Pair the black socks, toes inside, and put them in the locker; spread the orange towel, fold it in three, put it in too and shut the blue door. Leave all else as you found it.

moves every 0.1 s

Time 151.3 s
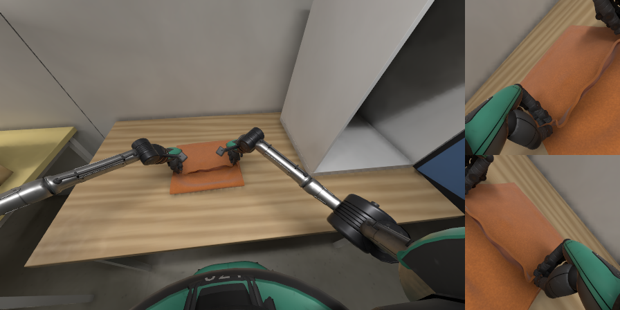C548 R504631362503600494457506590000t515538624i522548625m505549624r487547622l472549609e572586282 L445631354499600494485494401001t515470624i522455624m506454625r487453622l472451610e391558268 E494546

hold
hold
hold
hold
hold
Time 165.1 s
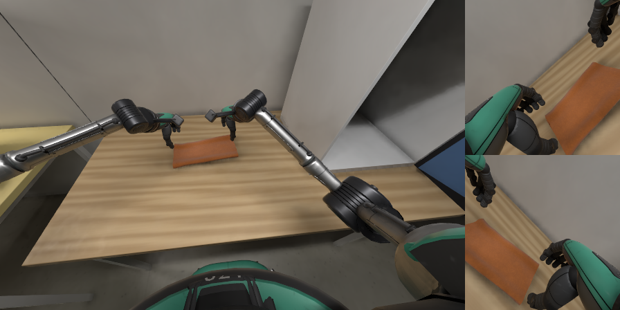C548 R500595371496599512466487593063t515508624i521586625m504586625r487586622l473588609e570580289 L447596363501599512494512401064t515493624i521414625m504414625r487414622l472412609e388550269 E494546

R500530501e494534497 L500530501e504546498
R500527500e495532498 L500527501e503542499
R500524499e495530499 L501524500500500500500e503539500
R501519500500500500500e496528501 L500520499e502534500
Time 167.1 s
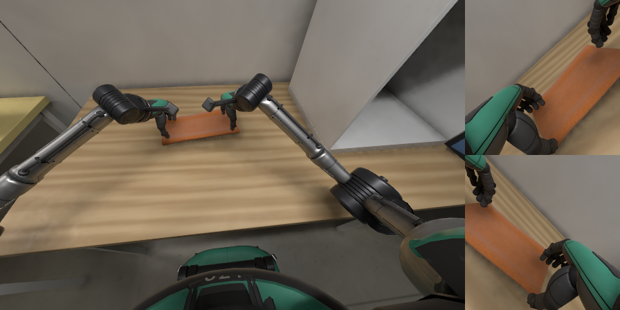C554 R500591362496599513467486593063t515508624i521586625m504586625r487586622l473588609e575578286 L448592354501599513494513401064t515493624i521414625m504414625r487414622l472412609e392564260 E494546

hold
hold
hold
R499512504499498500500 L500513501500498500500
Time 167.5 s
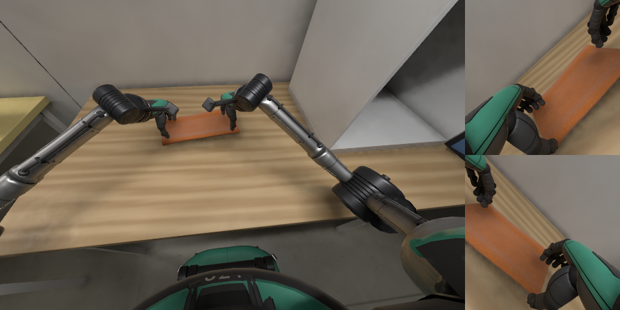C553 R500591362496599513466487593063t515508624i521586625m504586625r487586622l473588609e575578286 L448592354501599513494513401064t515493624i521414625m504414625r487414622l472412609e392564260 E494546

R498525507499496500500 L499526502500495500500
R497531508499495500500 L499531502500494501500
R497528506500495500500 L499526502500495501500
R498523504 L500522501500497500500
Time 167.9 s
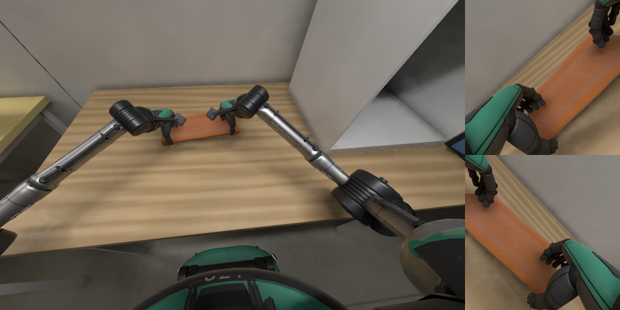C554 R499601364495599511461488591063t515508624i521586625m504586625r487586622l473588609e575579284 L448601355500599513500513401064t515493624i521414625m504414625r487414622l472412609e394568259 E494546

R499518502 L500517500
R500510501 L500510499
hold
Lt500499500
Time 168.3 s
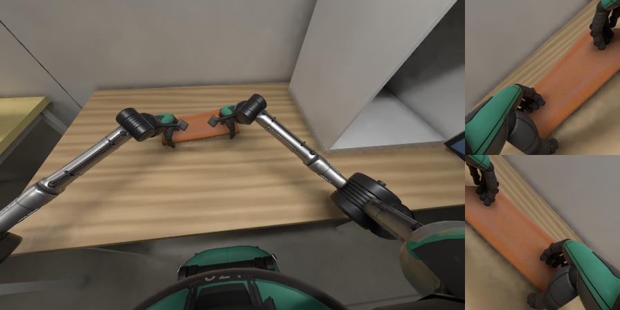C553 R499607365495599511460487591063t515508624i521586625m504586625r487586622l473588609e575581284 L448606355500599513502513401064t515493624i521414625m504414625r487414622l472412609e395570258 E494546

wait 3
R500501501 L499504500t500500501
hold
Rm501499500
Lt500499500
hold
Lm501500501
R500502501
R500503501 Lt499499500
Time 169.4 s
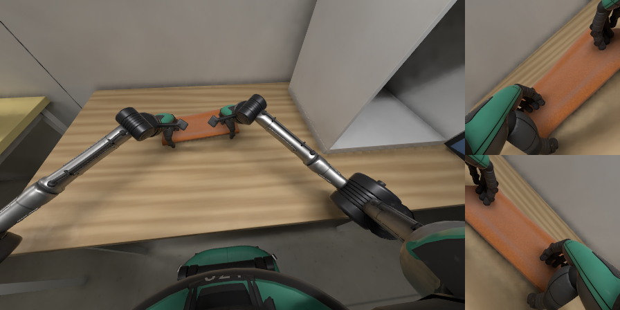C553 R499607365495599512460487591063t515508624i521586625m505586625r488586622l473588609e575581283 L448606355500599513502513401063t515492624i521414625m504414626r487414622l472412609e395570258 E494546

R500504500 Li500501500
Rm499500500
hold
Rt501499500 Lm500500499
hold
Rt501505500i500495500m500495500r500495500l500495500 L500504500t499495500i500505500m500505500r500505500l500504500
R500503501 L500503500
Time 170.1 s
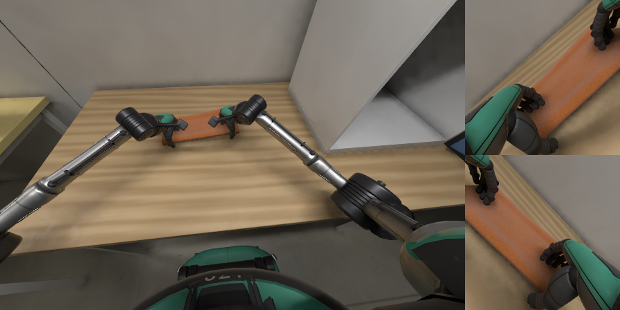C553 R499607365495599511460487591063t515508624i521586625m504586625r487586622l473588609e575581284 L448606355500599513502513401063t515492624i521414625m504414625r487414622l472412609e395570258 E494546

R499503501m500495500l500495500 L500503501t500495500i500505500r500505500l500504500
R499503502t500505500i500495500m500495500r500495500l500496500 L499503502t500495500i500505500m500505500r500505500l500504500
R499503503501500501500t500505500i500495500m500495500r500495500l500495500 L499503503501500500500t500495500i500505500m500505500r500505500l500504500
R498503503i500495500m500495500r500495500 L499503504i500505500m500505500r500505500l500504500
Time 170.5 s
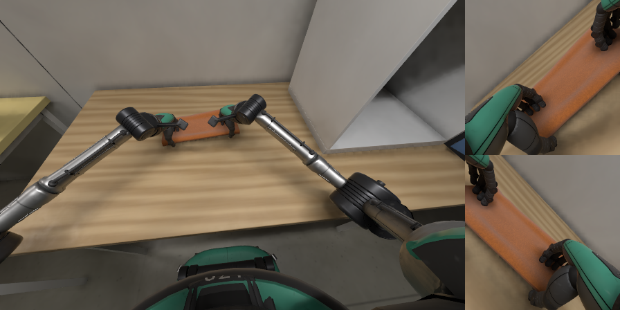C553 R499607366494599512460487591052t515513624i521580625m504580625r487579622l473580609e574581284 L448606356500599514502514401054t515489624i521420625m504420626r487421622l472419610e395570259 E494546

R498504503t500504500i500495500m500495500r500495500l500496500 L500504504t500495500i500505500m500505500r500505500l500504500
R498504504t500504500i500495500m500495500r500494500l500495500 L500504504501500501500i500505500m500505500r500505500l500504500
R498504504501500500500t500504500i500495500m500495500r500494499 L499504503t500495500i500505500m500505500r500505500l500504500
R498504503t500505500i500495500m500495500r500494499l500495500 L499505503i500505500m500505500r500505500l500504500
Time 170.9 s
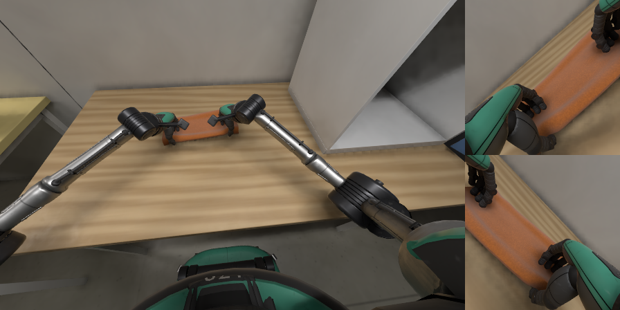C553 R498607368494599513460485590043t515516624i521574625m504574625r487573622l473575609e573581284 L448606357499599515502515401047t515487624i521425625m504425626r487427622l472423609e396570259 E494546

R499505503t500505500i500495500m500495500r500494500l500495500 L499505504501500500500t500495500i500505500m500506500r500505500l500504500
R499505504500500500500i500495500m500495500l500495500 L499505504t500494500i500505500m500506500r500505500l500504500
R498505504t500505500i500494500m500495500r500495500l500495500 L499505504i500505500m500506500r500505500l500505500
R498505504500500500500t500505500i500494500m500495500r500494500l500495500 L499506505t501494500i500506500m500506500r500505500l500505500
